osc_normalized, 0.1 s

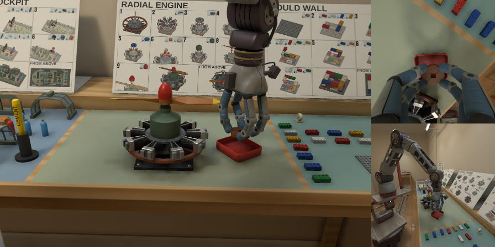R 875 126 61, 0 0 -100, -8 -100 0, 21, tips 19 -18 146, 18 19 146, -18 20 146, -18 -19 146. Base. Camera 390 -319 355, 55 74 -40, 81 -59 2

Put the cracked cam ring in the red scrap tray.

[0.001, 0.000, -0.058, 0.000, 0.000, 0.000, 0.90, 0.000, 0.000, 0.000, 0.000, 0.000, 0.000, 0.000, 0.000, 0.000, 0.000, 0.000, 0.000, 0.000, 0.000, 0.000]
